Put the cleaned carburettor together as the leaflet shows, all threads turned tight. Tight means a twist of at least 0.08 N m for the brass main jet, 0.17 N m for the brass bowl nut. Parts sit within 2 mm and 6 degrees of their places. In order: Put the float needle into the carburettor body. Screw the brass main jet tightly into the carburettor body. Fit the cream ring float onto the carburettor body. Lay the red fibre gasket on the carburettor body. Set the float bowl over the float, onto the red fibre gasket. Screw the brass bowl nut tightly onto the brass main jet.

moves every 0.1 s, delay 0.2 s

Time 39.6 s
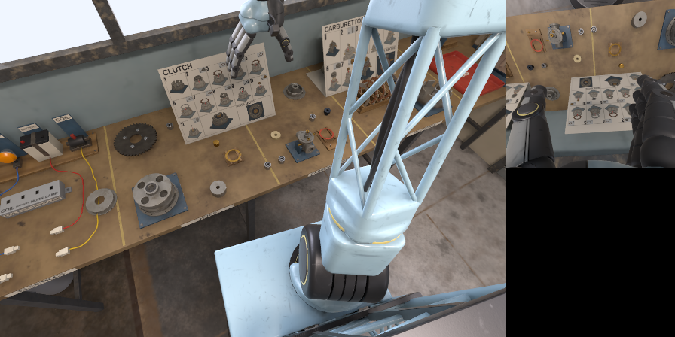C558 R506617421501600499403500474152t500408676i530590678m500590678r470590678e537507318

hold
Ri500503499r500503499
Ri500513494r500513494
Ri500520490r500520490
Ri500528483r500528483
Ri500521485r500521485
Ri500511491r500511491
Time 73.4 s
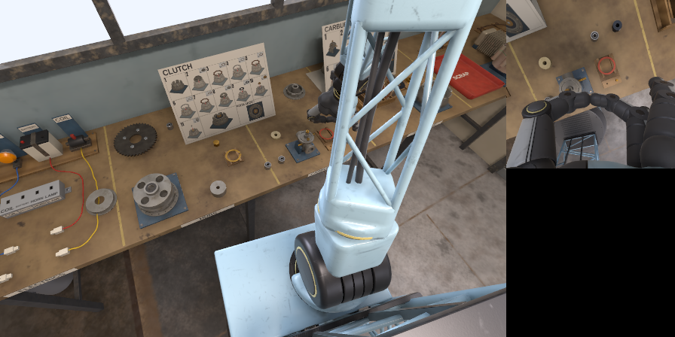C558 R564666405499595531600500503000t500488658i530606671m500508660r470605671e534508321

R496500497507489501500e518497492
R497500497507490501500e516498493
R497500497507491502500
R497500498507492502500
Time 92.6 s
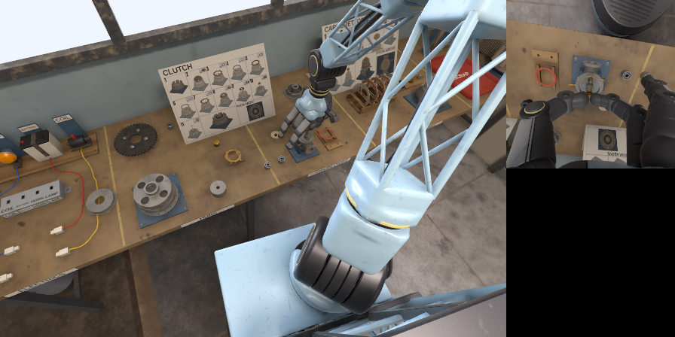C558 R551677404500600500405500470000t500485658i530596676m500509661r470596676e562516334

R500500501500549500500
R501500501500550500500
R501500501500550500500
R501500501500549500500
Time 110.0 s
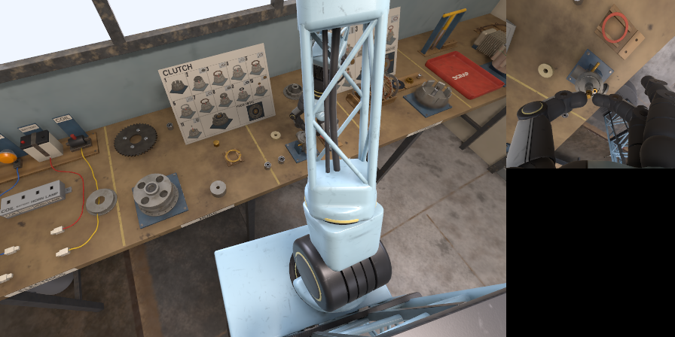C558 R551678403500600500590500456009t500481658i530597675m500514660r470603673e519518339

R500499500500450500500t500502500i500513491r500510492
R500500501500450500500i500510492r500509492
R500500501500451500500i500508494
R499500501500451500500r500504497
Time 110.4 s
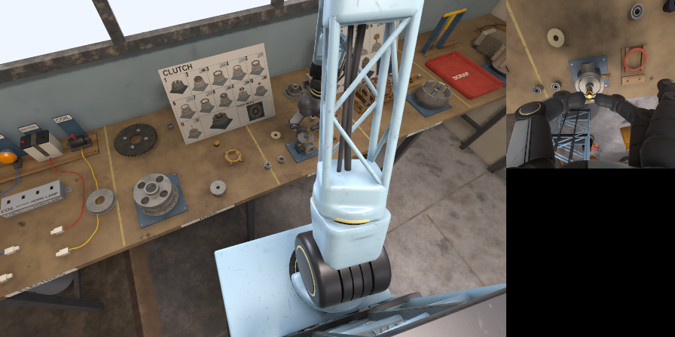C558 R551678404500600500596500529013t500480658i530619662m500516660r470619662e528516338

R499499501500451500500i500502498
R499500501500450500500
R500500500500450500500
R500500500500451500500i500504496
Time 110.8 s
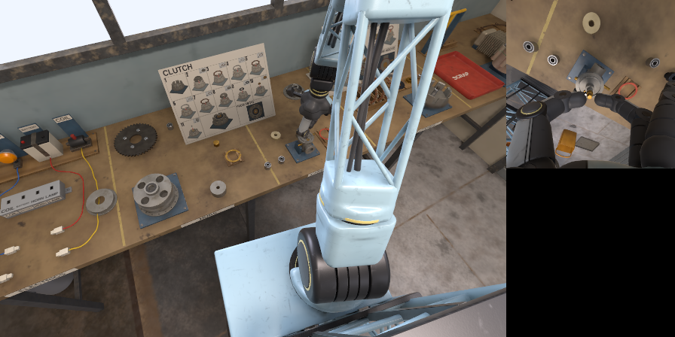C558 R551678404500600500551500586012t500481658i530623658m500517660r470625657e536515338

R499500500500451500500i500505496
R499500500500451500500
R499500499500451500500
R499500499500451500500i500501499
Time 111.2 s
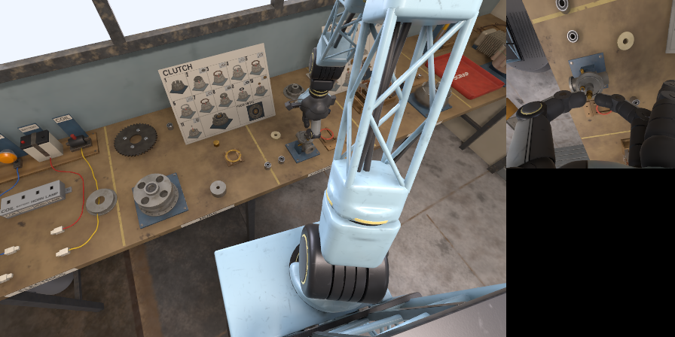C558 R551678404501600500478500597012t500481658i530623658m500517660r470624657e544515337

R499500499500450500500
R500500499500450500500
R500500499500451500500
R500500499500451500500
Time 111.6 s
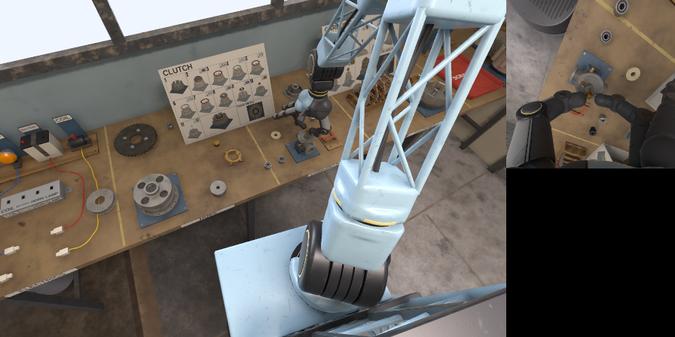C558 R550678404500600500417500556012t500481658i530625657m500517660r470624657e552515336

R500500499500451500500
R500500499500451500500
R501500499500450500500
R501500499500450500500
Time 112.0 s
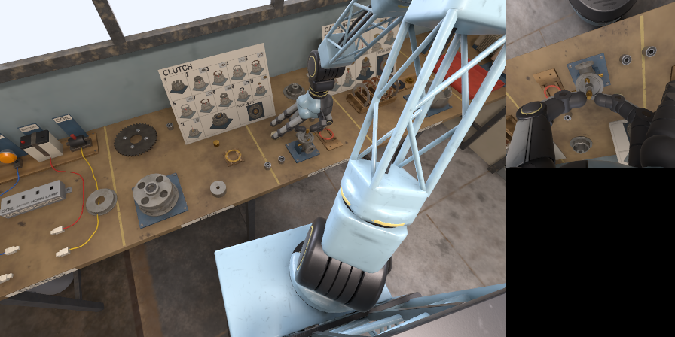C558 R550678404500600500401500484012t500481658i530625657m500517660r470624657e560516335

R501500499500451500500
R500500499500451500500
R500500500500464500500
R500500500500484500500
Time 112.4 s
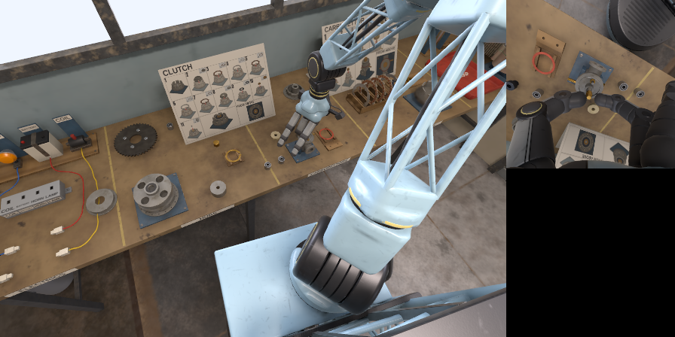C558 R551678403500600500439500421012t500481658i530625657m500517660r470624657e569518334

R500500500
hold
hold
Rt500504500m500497500
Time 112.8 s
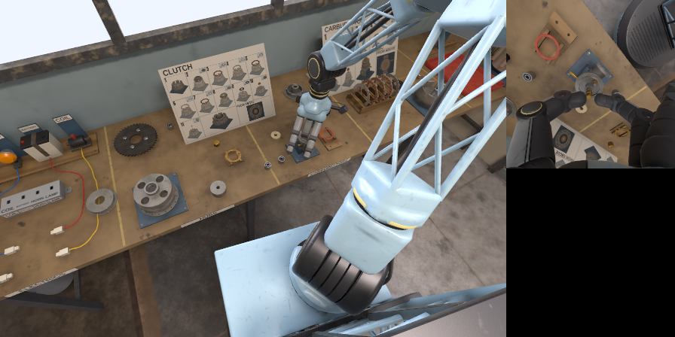C558 R551678403500600500459500409012t500481658i530625657m500517660r470624657e573519334

Rt500505500m500495500
Rt500505500
Rt500504500m500495500
Rt500499499m500495500
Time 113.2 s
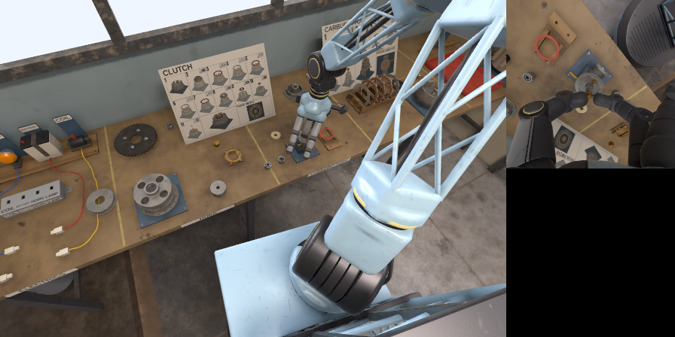C558 R551678403500600500459500409005t500484658i530625657m500513660r470624657e573519334

Rt500498499m500495500
Rt500502498i500499501m500498498
Rt500504499i500497503m500498498r500498502
R500500500500507500500t500505499i500496503m500497498r500497502
R500500500500518500500i500496503m500496498r500497503
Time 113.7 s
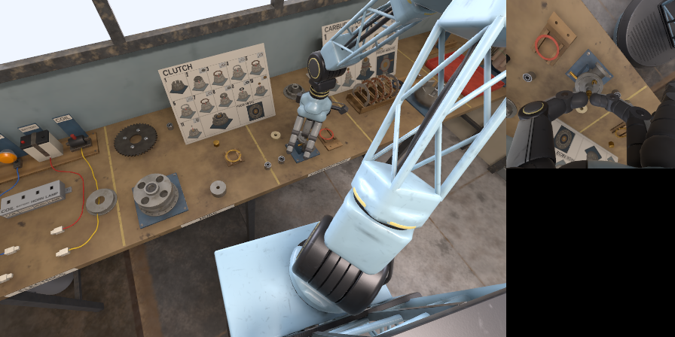C558 R551678403500600500459500409001t500484658i530625657m500508660r470624657e573519334

R499500500500531500500t500505498i500497502m500495497r500497502
R499501500500542500500i500495504m500494496r500495504
R499501500500548500500t500506497i500494505m500493496r500495504
R499501500500550500500i500494504m500492496r500494504
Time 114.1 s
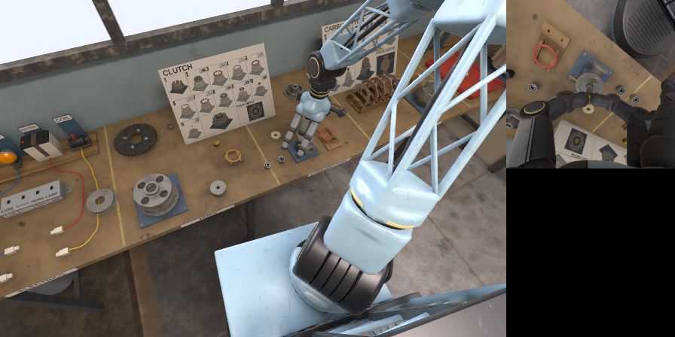C558 R551678403500600500430500428001t500485658i530620661m500509660r470620661e567518334

R499501501500550501500i500496503m500491495r500495503
R500501501500549501500t500507497i500497502m500490495r500496503
R500501501500549500500
R500501501500550500500t500508496i500497502m500489494r500498502
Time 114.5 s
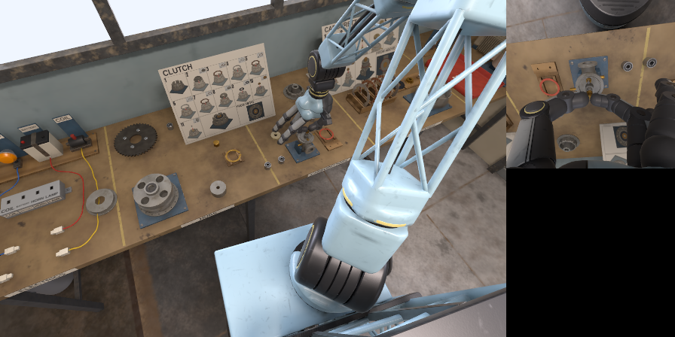C558 R551678404500600500400500495001t500485658i530613666m500509660r470613666e559516335

R500501501500550500500t500508495m500488493r500497502
R500501501500550500500
R501501501499550500500t500509495i500497502m500486492r500498501
R501501501500549501500t500509494r500498501
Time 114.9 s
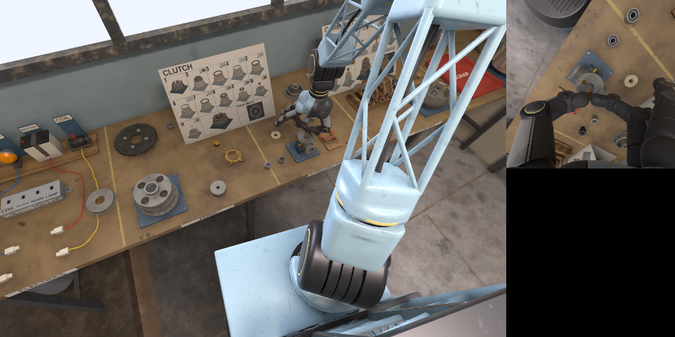C558 R551678404500600500418500557001t500486658i530611667m500510660r470611668e552515336

R501501500500549500500t500510494i500497502m500485491r500498501
R501501500500550500500i500497502r500497502
R501501500500550500500m500483490
R502501500500549500500t500511493i500497501m500483489r500497502
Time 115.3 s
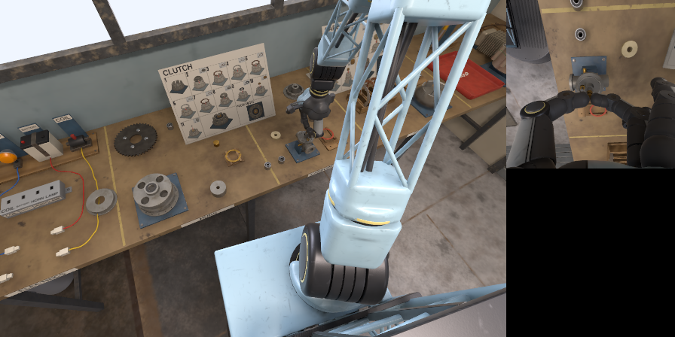C558 R551678404500600500479500598001t500486658i530608669m500510660r470608669e545515337

R502501499500549500500
R502501499500550500500t500512492i500498501m500482488r500498501
R501501499500550500500i500498501m500481488r500497501
R501501499500549500500
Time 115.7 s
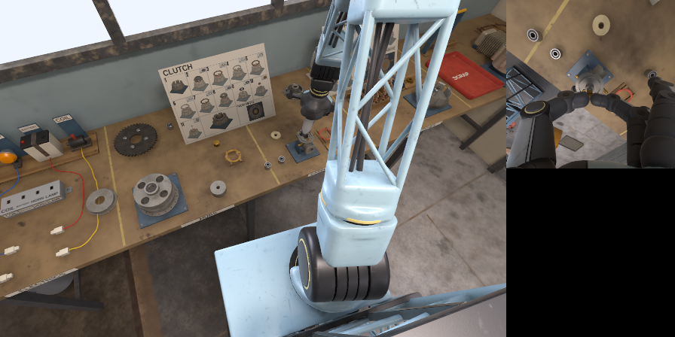C558 R551678404500600500551500586001t500486658i530605671m500510660r470605671e537515337

R501501498500549500500t500513492i500498502m500480487r500498501
R501501498500550500500
R501501498500550500500t500514491i500497502m500478486r500498501
R501501498500549500500
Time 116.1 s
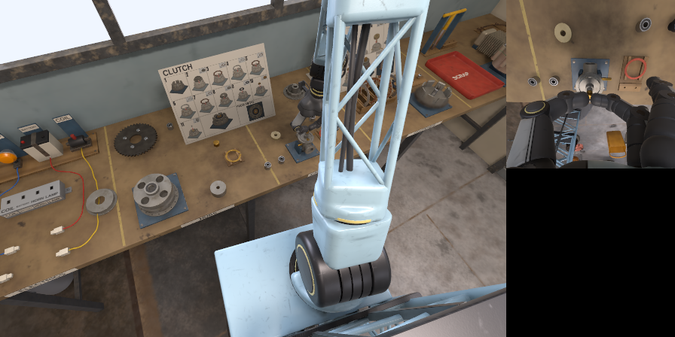C558 R551678404500600500598500519000t500486658i530603672m500510660r470602672e527516338

R500501498499549501500t500515490m500477485r500497502
R500502498499550501500t500516489i500498501m500477484r500497502
R500502498500546500500i500497501m500476483r500497502
R500502498500534499500
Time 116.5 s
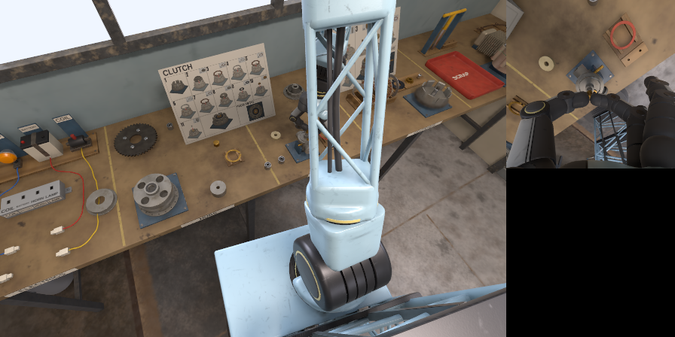C558 R551678404499600500589501455000t500486658i530600674m500509660r470600673e520518339

R500501498499523500500t500517488i500497501m500475482r500497501e491503501
R500501499499519500500
R500502499500516500500
R500502499500509500500i500498501r500499500
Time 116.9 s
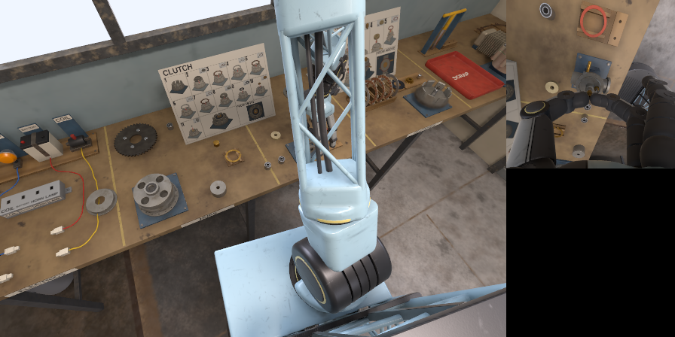C558 R551678403500600500553500415000t500486659i530597675m500509660r470597675e513519340

hold
hold
R500500500500500500500
hold
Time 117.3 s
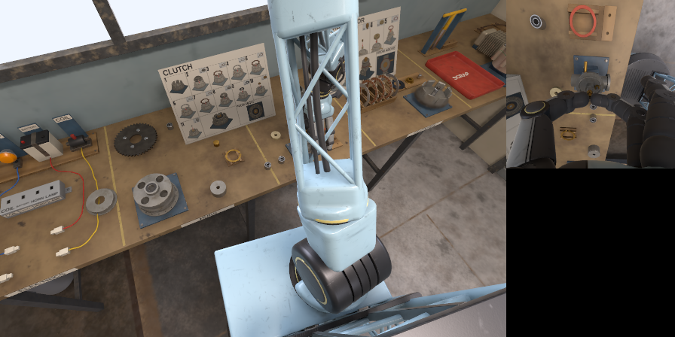C558 R551678403500600500540500408001t500486659i530595676m500510660r470595676e511520340

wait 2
R500501499t500513491m500480487
R501502499500499500500t500505497m500493496
Rt500499500m500500501
R500501499500499500500m500501500
R497494501500496500500t500499500m500502500
